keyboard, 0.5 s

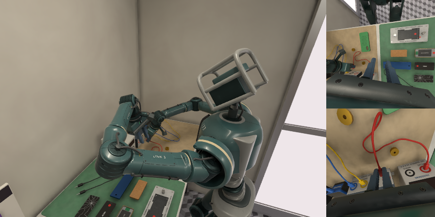R -78 700 973, -32 94 13, -40 -1 -92, 11. L -78 488 688, 28 95 12, -54 26 -80, 28. Base. Camera 775, 1 43 90, 100 -3 0

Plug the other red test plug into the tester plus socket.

R> a16 f14 s3 q4 x11
